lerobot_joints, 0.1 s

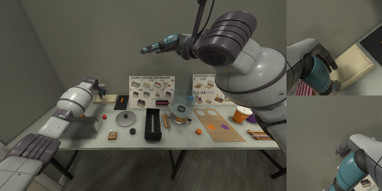R joints 88 57 -26 140 -139 83 -47, 655 -186 535, 67 70 -25, 72 -69 -3, 119, tips 21 -14 152, 30 130 154, 6 130 155. L joints 92 14 -40 54 29 -58 6, 1068 143 98, 19 11 -98, -95 26 -15, 32, tips 21 -32 153, 30 -84 155, 6 -84 155. Torso joints 415. Base. Camera 230 -24 588, 81 -23 -54, -27 -96 0
{"right_j1.pos": 88.2, "right_j2.pos": 56.8, "right_j3.pos": -25.7, "right_j4.pos": 140.4, "right_j5.pos": -139.5, "right_j6.pos": 83.5, "right_j7.pos": -47.0, "right_grip.pos": 100, "right_thumb_x.pos": 21.3, "right_thumb_y.pos": -13.5, "right_thumb_z.pos": 151.9, "right_index_x.pos": 29.9, "right_index_y.pos": 129.6, "right_index_z.pos": 153.6, "right_middle_x.pos": 5.7, "right_middle_y.pos": 130.2, "right_middle_z.pos": 154.5, "left_j1.pos": 91.8, "left_j2.pos": 14.2, "left_j3.pos": -40.1, "left_j4.pos": 53.8, "left_j5.pos": 28.5, "left_j6.pos": -58.4, "left_j7.pos": 6.3, "left_grip.pos": 27, "left_thumb_x.pos": 21.3, "left_thumb_y.pos": -32.0, "left_thumb_z.pos": 153.3, "left_index_x.pos": 29.6, "left_index_y.pos": -83.9, "left_index_z.pos": 154.6, "left_middle_x.pos": 6.0, "left_middle_y.pos": -84.4, "left_middle_z.pos": 154.7, "t1.pos": 414.8, "forward.pos": 0.0, "left.pos": 0.0, "turn_left.pos": 0.0}

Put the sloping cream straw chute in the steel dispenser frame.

{"right_j1.pos": 88.2, "right_j2.pos": 56.7, "right_j3.pos": -25.7, "right_j4.pos": 140.3, "right_j5.pos": -139.5, "right_j6.pos": 83.4, "right_j7.pos": -47.0, "right_grip.pos": 100, "right_thumb_x.pos": 21.2, "right_thumb_y.pos": -13.5, "right_thumb_z.pos": 151.9, "right_index_x.pos": 30.0, "right_index_y.pos": 129.5, "right_index_z.pos": 153.6, "right_middle_x.pos": 5.7, "right_middle_y.pos": 130.2, "right_middle_z.pos": 154.5, "left_j1.pos": 91.4, "left_j2.pos": 13.8, "left_j3.pos": -40.1, "left_j4.pos": 52.7, "left_j5.pos": 28.3, "left_j6.pos": -57.3, "left_j7.pos": 6.2, "left_grip.pos": 24, "left_thumb_x.pos": 21.3, "left_thumb_y.pos": -34.0, "left_thumb_z.pos": 153.3, "left_index_x.pos": 29.6, "left_index_y.pos": -81.9, "left_index_z.pos": 154.6, "left_middle_x.pos": 6.0, "left_middle_y.pos": -82.4, "left_middle_z.pos": 154.7, "t1.pos": 414.8, "forward.pos": 0.0, "left.pos": 0.0, "turn_left.pos": 0.0}
